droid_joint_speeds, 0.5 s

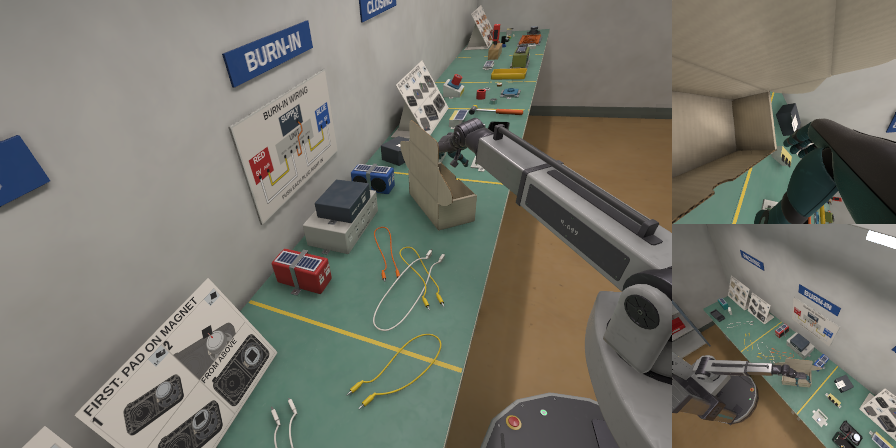R joints 60 94 171 -10 -43 -34, 416 -716 147, -28 -50 -82, 83 -55 5, 88, tips 15 -4 122, 21 99 121, 4 98 123, -12 99 119, -28 92 103. Torso joints 569. Base. Camera 423 525 785, 29 -76 -58, -96 -25 -15

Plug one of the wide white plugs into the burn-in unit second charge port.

[0.23, 0.02, -0.020, 1.24, -0.26, -1.66, 0.43, 0.001, 0.030, 0.000, 0.000, -0.027, 0.005, 0.000, -0.026, 0.000, 0.000, -0.034, 0.001, 0.002, -0.022, 0.006, 0.000, 0.000, 0.000, 0.000]
